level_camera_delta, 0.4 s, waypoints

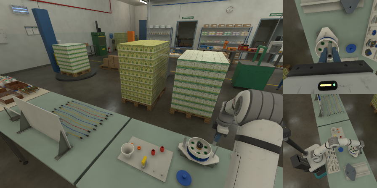R 463 592 517, 0 100 0, -44 -1 -90, 17. Base. Camera 838, 0 48 88, 100 0 0

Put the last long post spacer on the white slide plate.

R538498507500500500483 B500500500
